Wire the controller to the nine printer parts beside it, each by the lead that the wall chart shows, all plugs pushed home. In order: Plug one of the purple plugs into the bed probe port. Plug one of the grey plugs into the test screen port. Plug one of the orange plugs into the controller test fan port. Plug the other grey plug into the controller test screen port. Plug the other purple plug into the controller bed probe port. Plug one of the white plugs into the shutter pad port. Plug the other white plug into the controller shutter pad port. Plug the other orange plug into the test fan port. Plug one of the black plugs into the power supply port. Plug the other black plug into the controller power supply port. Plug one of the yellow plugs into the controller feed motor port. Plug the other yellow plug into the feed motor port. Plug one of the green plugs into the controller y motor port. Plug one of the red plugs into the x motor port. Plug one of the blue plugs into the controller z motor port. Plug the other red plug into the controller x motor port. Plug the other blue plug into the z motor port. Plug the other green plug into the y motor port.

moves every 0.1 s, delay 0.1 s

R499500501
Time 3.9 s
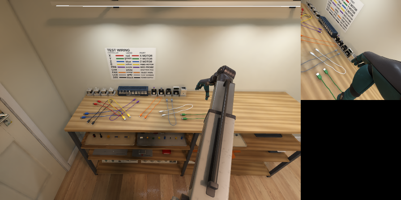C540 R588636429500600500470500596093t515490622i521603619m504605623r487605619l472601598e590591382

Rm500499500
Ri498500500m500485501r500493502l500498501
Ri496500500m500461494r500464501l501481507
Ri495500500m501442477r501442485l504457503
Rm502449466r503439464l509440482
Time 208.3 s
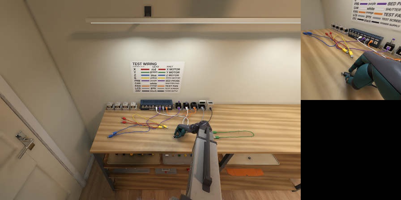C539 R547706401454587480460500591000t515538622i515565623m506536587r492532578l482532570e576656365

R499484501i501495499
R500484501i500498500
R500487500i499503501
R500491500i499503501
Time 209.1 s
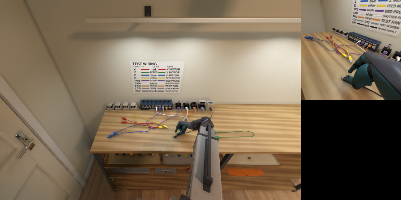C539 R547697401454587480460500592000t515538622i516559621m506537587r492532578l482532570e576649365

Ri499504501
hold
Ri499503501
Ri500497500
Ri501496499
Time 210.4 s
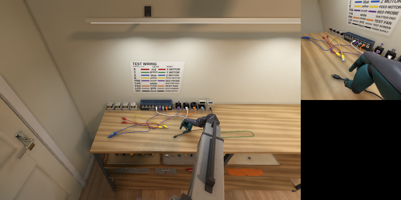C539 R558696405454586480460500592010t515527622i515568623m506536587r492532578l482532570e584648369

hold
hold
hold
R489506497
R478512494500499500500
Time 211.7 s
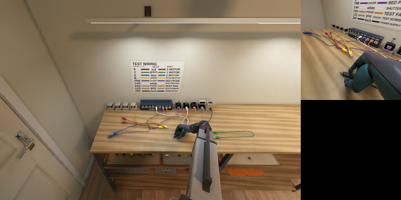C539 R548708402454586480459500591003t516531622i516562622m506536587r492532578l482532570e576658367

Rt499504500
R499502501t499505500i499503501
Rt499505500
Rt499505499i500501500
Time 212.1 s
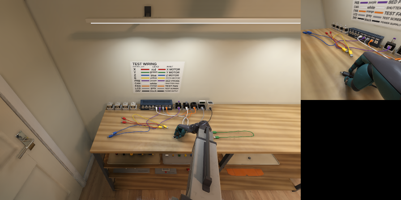C539 R548708402454587479459500591002t516534622i515565623m506536587r492532578l482532570e576658367

Rt498504500i500497500
hold
Rt498503500i500499500
Ri500498500
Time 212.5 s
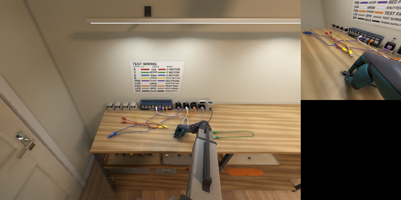C539 R548708402454587479459500591000t517536623i516563622m506536587r492532578l482532570e576658367

Ri501495499
hold
R499501501t498505498i500497500
R499499501t499512495i501492498m500499497r500499496l501500498
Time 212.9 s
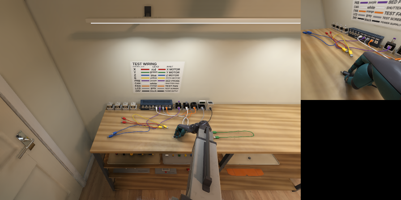C539 R548708402454587479459500591000t517536623i516562622m506536587r492532578l482532570e576658367

R500497501t500519492i502485496m500498496l502499496
R500493501t502516494m500498496r500499496
R500489501t501509497i501490498m500498496r500499496l502499496
R500486500t501507497i501492498m500498496r500499496l501499496
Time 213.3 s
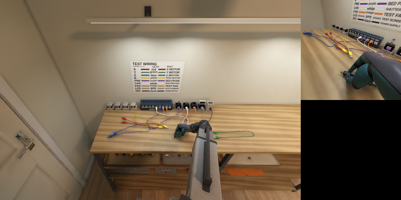C539 R548706402454587480459500591000t516539622i516562622m506535584r492531575l483531566e576656366

R499485500m500498496r500499496l501499496
R499484501t501508497m500499496r500499496l501500497
R500487501i501493498m500499496r500499496l501500497
R500491501m500499496r500499496
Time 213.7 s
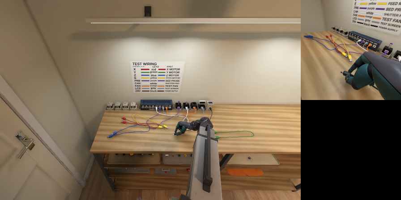C539 R547699402455587480459500591000t516538622i516562622m506533579r492529571l484530561e576651366

Rm500499496r500499496
Rm500499496r500500496l500501499
hold
Rm500500497
R499499502500501500500
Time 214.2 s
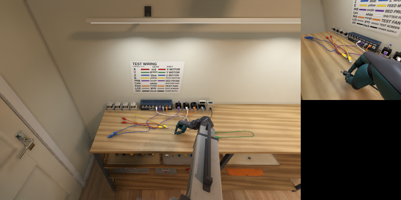C539 R548697402454587480459500591000t516538622i516562622m507532574r492529567l483531558e576649366

R499495512500512500500t502508498r500500497
R498491522499523500500
R497490525500528500500t502509497i501492499m500500499
R497491525500529500500t501510496i501490498m500500498l501500500
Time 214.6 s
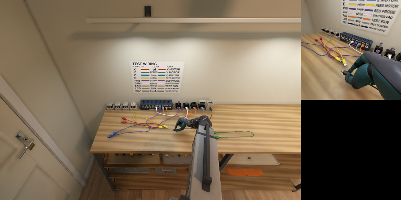C539 R547694409450586492485501599000t517539622i516562622m507533572r492529566l483531558e571646364

R497492527500530500500t501512495i502487497
R496492529500532499500t501513494i502485496r499500497
R495493529501533499500t502516493i503484496
R495495529501533500500t502517492i503483495
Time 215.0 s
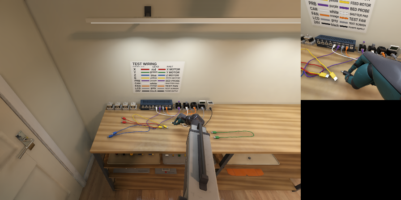C539 R546691420451587511525502597000t517539622i516562622m507533570r492529565l483531557e562644364

R495497529501531500500l500501500
R495499528501530499500i502483495l500500501
R494500529500531499500l500500501
R494502530500532500500
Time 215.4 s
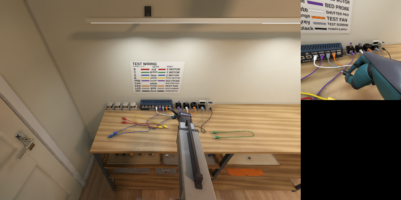C539 R544690433461587531565501576000t517539622i516561622m507533570r492529564l483531557e548643369

R494503530501531499500
R495504529501530499500
R495505529500531499500
R495507529500530499500
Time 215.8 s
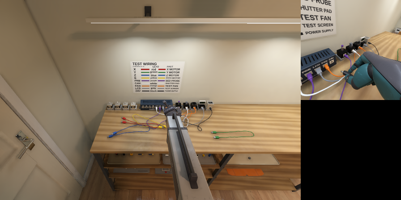C539 R543692445479587545592501540000t517539622i516561622m507533570r492529564l483531557e532644382

R495509528500526499500
R496511525500521499500
R497512520500514499500
R499512516500507500500t501514495i502485496m500500499l501500500
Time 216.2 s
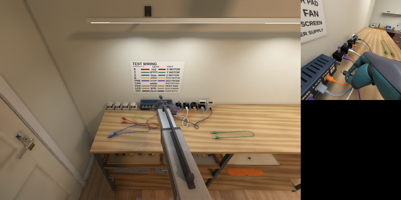C539 R542696456497587550600500506000t517539622i516561622m507533570r492529564l483531557e520648401

R500511512t501508497i501491498
R500509510t501506498i501493499l501500501
R500506507t501508497m500500501
Rr500501499
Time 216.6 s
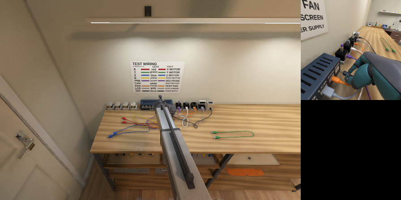C539 R541700461498587550600501502000t517537622i516561622m507533570r492529564l483531556e518652408

hold
hold
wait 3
R502500503
R503500505
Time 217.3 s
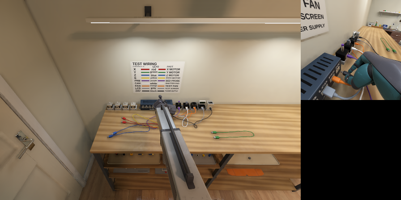C539 R541700461498587550600501502000t517537622i516561622m507533571r492529564l483531557e518653409

R502500506
R501500505
R500500504
R500500504
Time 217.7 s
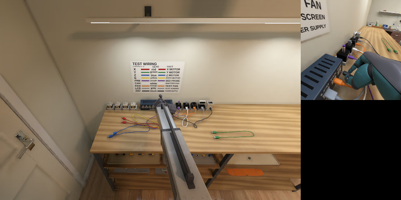C539 R542700463498587550600501502000t517537622i516561622m507533571r492529564l483531557e519653411

R500500504
R500500503
R500500502
hold
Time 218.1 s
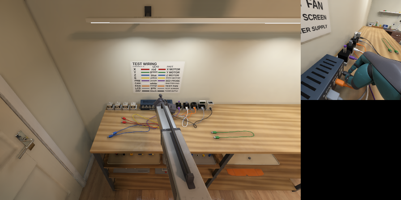C539 R542700465498587550600501502000t517538622i516560622m507533571r492529564l483531557e519653412

Rt501508497i501493498r500500499
Rt501510496i501491498
Rt502512495i502489497
Rt502507498i501493499m500500499
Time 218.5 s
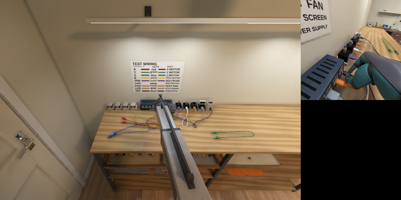C539 R542700465498587550600501502000t517538622i516561622m507533571r492529564l483531557e518653412

Rm501500500
Ri501491498
Rt502510496i501490497
R500501502t503516493i502485496
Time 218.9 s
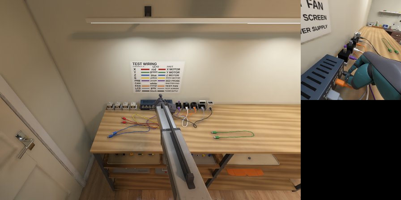C539 R542700465498587550600501502000t517538622i516561622m507533571r492529564l483531557e518653412

R500501504t503520491i503481494m499500500
R499501506t504526487i505473490
R499501507t505528485i506470488
R499501507t505526487i505471489
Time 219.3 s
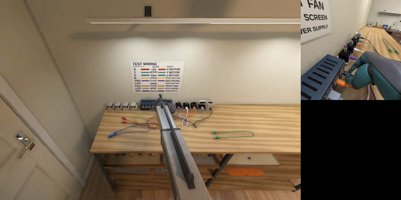C539 R542700466498587550600501502000t516539621i516561622m507533571r492529564l483531557e518653413

R498501508t506525488i505473490m500500499
R498502509t506524488i505474490
R498502509t506523489i504476491l501500500
R498502508t505521490i504477492
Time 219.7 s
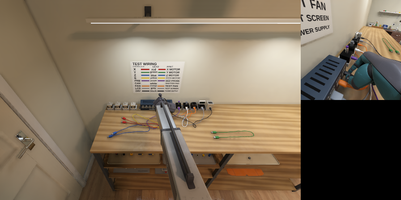C539 R542700468499587550600500502000t516539622i516561622m507533570r492529564l483531557e518653416

Rt506521490
Rt507524488i503471489
Rt507525487i503469487
Rt508525487
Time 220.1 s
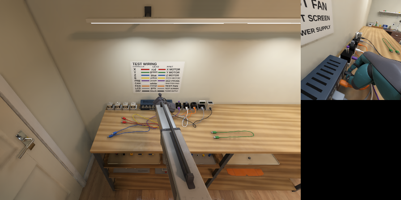C539 R541700468499587550600501502000t515540621i518562622m507533570r492529564l483531556e518653416

Ri505472489
Rt509524488i505473490
hold
Rt509523489
Rt505513495i502485496
R500503504t500501500i500499500r500500499
R500503503t500499500i500501500r500500501
R501502501r499500500
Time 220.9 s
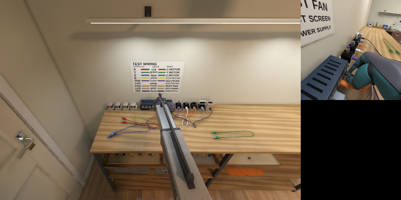C539 R541700469499587550600500502000t514539622i516563622m507533570r492529564l483531556e518653416

R501497497t501499500i500501500r499500500
R501486492500499500500r500500499
R500477487499497499500t500496499i499504500
R499477483498494499500t500493500m500500506r500500503l500500506
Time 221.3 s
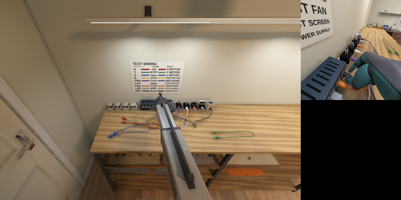C539 R542696466498587550600500504000t514538622i516564622m507533570r492529565l483531556e518650413

R498484478496490500500t500492500i499504500m500500509r500499506l500500505
R497491473494484500500t501491501i500506501m500502508r499501509l499501509
R495497469493479498500t501493501i500504501m500501505l500500505
R494500466492476497500i500501500m500501503l500500506
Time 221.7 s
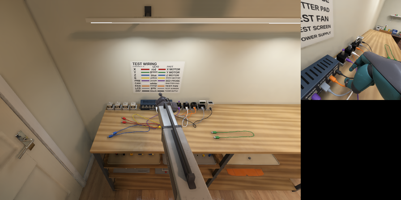C539 R540690453489591541596500527010t515527622i515571623m507534579r492530573l482531565e522642398

R494502463492474497500m500501503r500501503l500500505
R493502460491472496500t500499500m500501503r500501503
R493502460491471495500m500501503
R493502462492473494500m499501503r500501501l500501502
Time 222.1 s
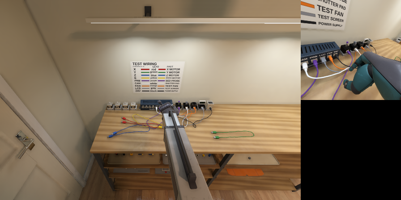C539 R537691438482595525581500558012t515525622i515570623m507535582r492531577l482531569e527640384

R493503467494476494500m499501503
R494506473495480495500m500501503l500501501
R496509479496485496500m500501503
R497513487498491498500
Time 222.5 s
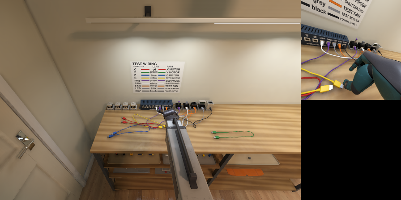C539 R534693424485598512557499582013t515525622i515570623m506536585r492532578l482532570e530640370

R498513494499495499500
R500509499
R500504500
hold
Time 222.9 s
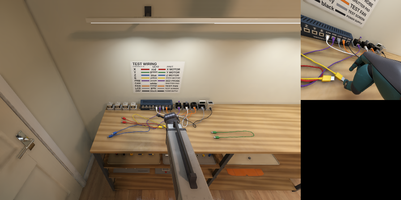C539 R534697421486599509552499586013t515525622i515570623m506536587r492532578l482532570e531643366

hold
hold
R496509503499502500500t500502500i500499500
R493518506499505501500t500503499i501500500
R493519506500505501500t501509498i501494500m500499498r500499498l501500499
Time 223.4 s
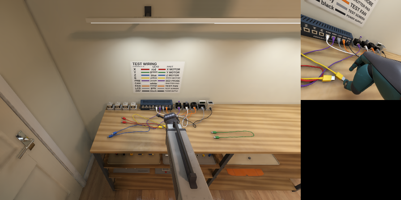C539 R533699421486599509553500585013t515525622i515570623m506536587r492532578l482532570e530644367

R494516504500503500500t500502500i500499500m500501500r499500500l500501501
R495513503500502500500t499504501i499497500m500501500
R497511503i500496500m500501501r500500501
R498508502t499504500i500495499
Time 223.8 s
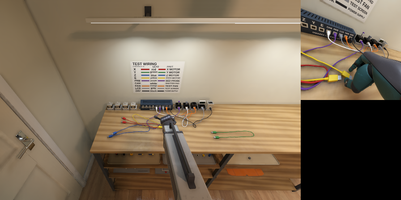C539 R531706423485598510557500582007t515530622i515567623m506537587r491532578l481532570e527650369

R499505501t500505499i501495499
R500502501t500505500l501500500
Ri500499500
Rt501505498i500501500m500499499r500500498
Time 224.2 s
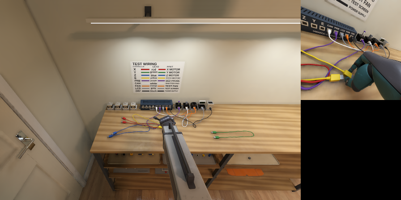C539 R530708423485598510558500582001t514533622i516562622m506537587r491531579l481533571e527652370

R501503502t502512495i501493499m500498496r500499496l501499497
Rt503517492i502486496l502499496
R501501501t502514495i502485496m500498496r500499496
Rt502514495i503483495m500498496r500499496l502499496
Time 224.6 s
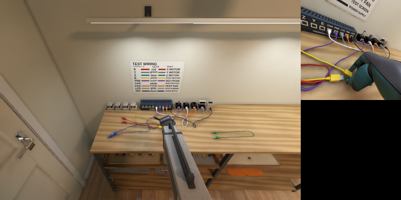C539 R530708423485598510558501582000t515537621i516563622m506535584r492531576l482532568e527652370

Rm500498496r500499496l501499496
Rt501513495i502486496m500499496r500499496l501499496
Rt501511496i501488497m501499496r500499496l501499496
R500498501t500506499i500493499m501499496r500499496l501500496
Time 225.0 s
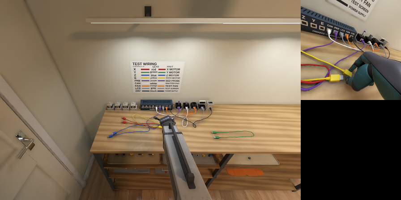C539 R530708423485598510558500582000t515537621i517562622m506533579r492530572l483530563e527652370

R500497501m500499496r500499496
R500498500t500505499i501494499m500499496r500499496
R500499500t501506498m500500497r500500496l500501499
Rt501507497m500500497
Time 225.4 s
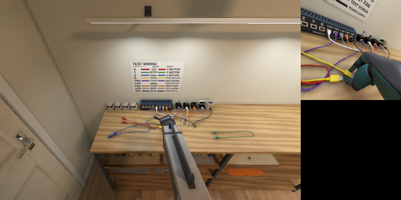C539 R530707423485598510558500582000t514535622i516562622m507532574r492528568l484530559e527651370

hold
hold
hold
R501501501
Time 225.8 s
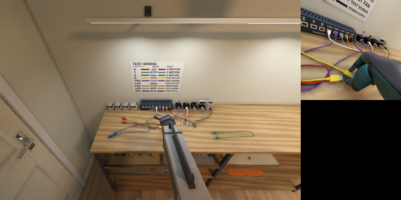C539 R530707423485598510558500582000t515535622i516562622m507532572r492529566l483531557e527651370

hold
hold
hold
R501494501500497500500
